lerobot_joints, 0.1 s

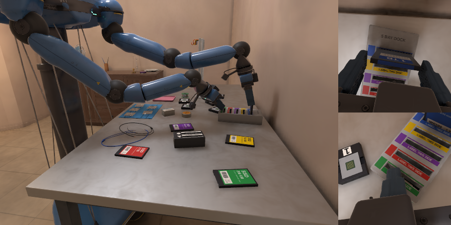R joints -34 42 62 15 -58 -21, 669 239 63, 46 58 -67, 79 -62 0, 0. L joints 2 63 39 -1 -87 5, 794 252 104, 26 4 -96, 13 -99 0, 84. Torso joints 557. Base. Camera 843 -685 349, -42 85 -32, 90 43 -3
{"right_j1.pos": -33.8, "right_j2.pos": 41.7, "right_j3.pos": 61.9, "right_j4.pos": 15.4, "right_j5.pos": -58.4, "right_j6.pos": -20.8, "right_grip.pos": 0, "left_j1.pos": 2.5, "left_j2.pos": 62.7, "left_j3.pos": 39.4, "left_j4.pos": -1.4, "left_j5.pos": -87.0, "left_j6.pos": 4.6, "left_grip.pos": 89, "t1.pos": 557.3, "forward.pos": 0.0, "left.pos": 0.0, "turn_left.pos": 0.0}

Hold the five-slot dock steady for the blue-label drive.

{"right_j1.pos": -33.8, "right_j2.pos": 41.9, "right_j3.pos": 60.6, "right_j4.pos": 15.3, "right_j5.pos": -58.2, "right_j6.pos": -20.9, "right_grip.pos": 0, "left_j1.pos": 2.4, "left_j2.pos": 63.2, "left_j3.pos": 38.4, "left_j4.pos": -1.6, "left_j5.pos": -86.5, "left_j6.pos": 4.6, "left_grip.pos": 91, "t1.pos": 557.0, "forward.pos": -0.1, "left.pos": -0.1, "turn_left.pos": 0.0}
